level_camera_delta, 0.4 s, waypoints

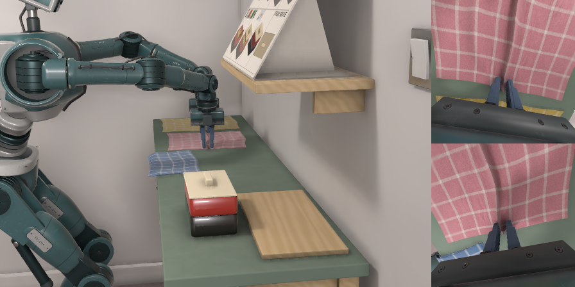R -38 467 1853, -1 100 7, 100 0 4, 14. L -52 467 2074, 0 100 -7, -100 0 -4, 14. Base. Camera 1281, -1 24 97, 100 2 0

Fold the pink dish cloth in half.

R499503500500500500495 L499503501500500500496
